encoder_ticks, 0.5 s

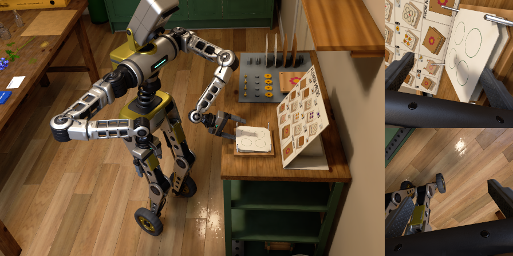R joints 92 89 -100 131 -95 84 -137, 300 -340 125, 0 0 -100, 0 -100 0, 110. L joints 88 -2 -126 97 37 -107 52, 481 64 92, 79 48 -38, -33 -20 -92, 98. Torso joints 463. Base. Camera 1127 -1038 1253, -48 57 -67, 81 58 -8
3097,3060,913,3541,968,3006,485,110,3044,2027,611,3152,2473,831,2637,98,463,0,0,2048

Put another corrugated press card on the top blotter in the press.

3097,3060,913,3541,968,3007,485,110,3035,2011,621,3164,2479,802,2648,98,463,0,0,2048
